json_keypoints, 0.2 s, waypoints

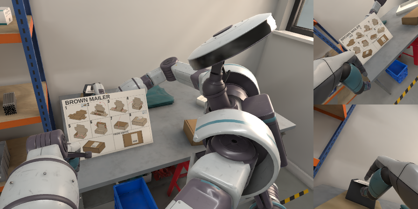R 895 -515 91, 68 -52 -52, 22 -53 82, 13, tips 21 35 153, 23 81 155, 8 54 93. L 563 192 172, -1 0 -100, -41 91 0, 9, tips 21 -37 154, 23 -79 155, 9 -54 93. Base. Camera 167 667 800, 20 -84 -51, -96 -26 6
{"right": {"points": [813.0, -453.2, 153.3, 890.9, -506.5, 77.4, 898.3, -523.9, 104.2], "thumb": [21.3, 34.7, 153.0], "index": [23.0, 81.3, 154.6], "middle": [8.5, 54.4, 92.9]}, "left": {"points": [563.5, 192.0, 291.7, 556.6, 204.8, 171.7, 568.6, 178.3, 171.7], "thumb": [21.2, -37.2, 153.6], "index": [23.4, -79.1, 154.7], "middle": [8.7, -54.2, 93.2]}, "base": [0.0, 0.0, 0.000]}

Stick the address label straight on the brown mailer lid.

{"right": {"points": [817.5, -463.5, 152.3, 895.3, -516.7, 76.2, 902.8, -534.2, 103.2], "thumb": [21.1, 34.5, 152.9], "index": [22.6, 81.8, 154.5], "middle": [8.1, 54.3, 92.2]}, "left": {"points": [563.8, 192.1, 291.4, 556.8, 205.0, 171.4, 568.9, 178.2, 171.4], "thumb": [21.7, -37.8, 153.4], "index": [23.3, -79.5, 154.8], "middle": [8.6, -54.2, 92.9]}}
